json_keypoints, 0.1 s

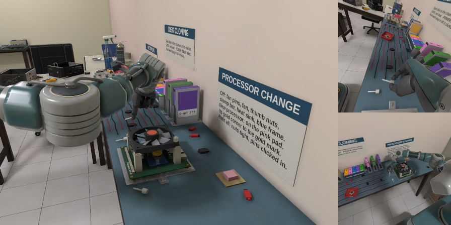R 551 20 90, -29 9 -95, 40 92 -4, 2, tips 15 33 124, 16 56 126, 7 44 66, -10 41 59, -21 40 54. Base. Camera 371 -772 429, 34 86 -38, 93 -37 -1
{"arm": {"points": [586.0, 10.2, 204.6, 547.1, 10.6, 90.6, 555.7, 30.4, 89.8], "thumb": [15.0, 33.4, 124.4], "index": [16.2, 56.1, 125.5], "middle": [6.7, 43.9, 66.5], "ring": [-10.0, 41.0, 59.2], "little": [-21.3, 40.5, 53.6]}, "base": [0.0, 0.0, 0.000]}

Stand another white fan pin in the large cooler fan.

{"arm": {"points": [569.7, 8.8, 232.9, 556.8, -5.8, 114.1, 565.9, 11.9, 112.6], "thumb": [16.5, 41.9, 121.9], "index": [17.2, 49.1, 123.0], "middle": [6.7, 44.4, 65.0], "ring": [-10.6, 41.5, 58.7], "little": [-20.8, 40.4, 53.5]}}
